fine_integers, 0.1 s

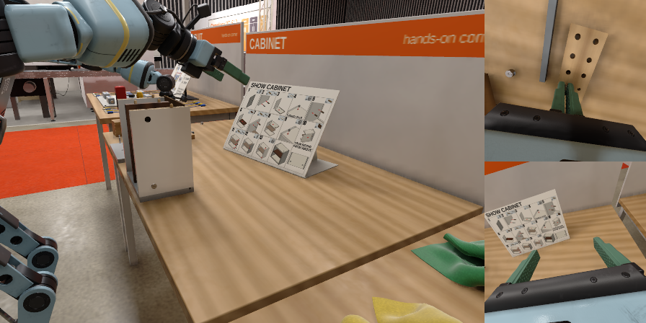R 595 -386 1082, 86 8 -50, 9 -100 0, 104. L 624 292 802, 1 1 -100, 1 -100 -1, 5. Base. Camera 257 -1071 1139, 45 83 -33, 88 -48 1
59450,-38606,108221,-26790,-1212,-15491,10437,62359,29156,80242,-31359,-84,-135,471,0,0,0

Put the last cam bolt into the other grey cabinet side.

59428,-38612,108222,-26790,-1216,-15499,10437,62359,29156,80942,-31361,-88,-141,0,2,-17,0
